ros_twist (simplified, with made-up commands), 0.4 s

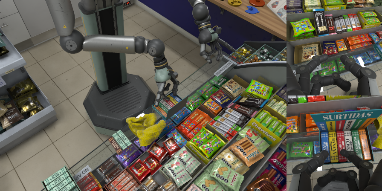R 490 61 41, 56 6 -82, 15 -99 3, 26, tips 0 -22 145, 23 104 128, 0 21 147, -23 -22 97. L 459 327 121, 78 -11 -61, -14 -99 0, 27, tips 0 23 145, 23 -104 128, 0 -21 147, -23 22 98. Base. Camera 935 -373 845, -51 32 -80, 51 86 2

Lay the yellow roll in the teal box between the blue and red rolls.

right_twist: {linear: {x: -0.084, y: -0.063, z: 0.092}, angular: {x: 0.09, y: -0.24, z: 0.18}}
right_gripper: {position: 0.026}
right_thumb: {thumb_x: 0.000, thumb_y: 0.000, thumb_z: 0.000}
right_index: {index_x: 0.000, index_y: 0.000, index_z: 0.000}
right_middle: {middle_x: 0.000, middle_y: 0.000, middle_z: 0.000}
right_ring: {ring_x: 0.000, ring_y: 0.000, ring_z: 0.000}
left_twist: {linear: {x: 0.000, y: 0.000, z: 0.000}, angular: {x: 0.00, y: 0.00, z: 0.00}}
left_gripper: {position: 0.027}
left_thumb: {thumb_x: 0.000, thumb_y: 0.000, thumb_z: 0.000}
left_index: {index_x: 0.000, index_y: 0.000, index_z: 0.000}
left_middle: {middle_x: 0.000, middle_y: 0.000, middle_z: 0.000}
left_ring: {ring_x: 0.000, ring_y: 0.000, ring_z: 0.000}
cmd_vel: {linear: {x: 0.000, y: 0.000}, angular: {z: 0.000}}
